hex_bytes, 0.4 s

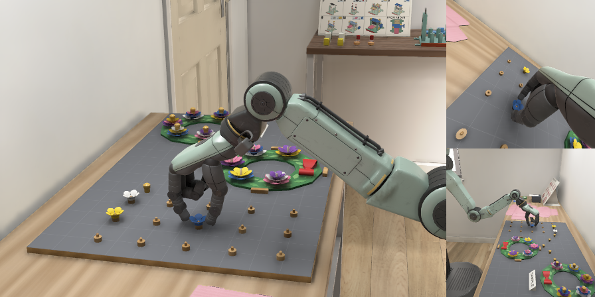R -63 509 1022, -3 100 1, -94 -3 33, 17, tips 20 29 149, 20 79 150, 8 53 89, -14 48 79. Camera 550, -1 35 94, 100 3 0

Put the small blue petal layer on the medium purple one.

7EA8047128057F9809E0D8008008008067F38028018017E38008007F2
